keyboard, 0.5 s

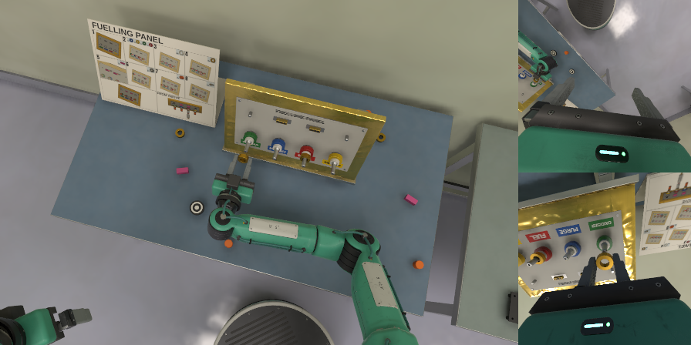R -49 1120 336, 24 30 92, -97 0 26, 31. L -338 690 -81, 0 100 0, -91 0 -43, 110. Base. Camera 1324, 0 97 26, 100 0 0

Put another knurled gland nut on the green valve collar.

R> d6 f13 w26 x31
